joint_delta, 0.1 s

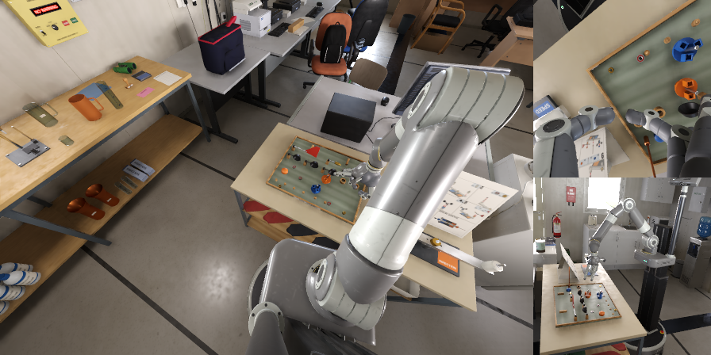R joints 10 36 -7 113 -9 39 -69, 519 -145 151, -6 -4 -100, 74 67 -7, 16, tips 0 -23 157, 30 124 158, 0 16 158, -30 120 161. Torso joints 870. Base. Camera 7 175 925, 52 14 -85, 25 -97 0

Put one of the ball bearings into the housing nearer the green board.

R479514543484462508434499t500502501i500501499m500504502r500505496 B500500500
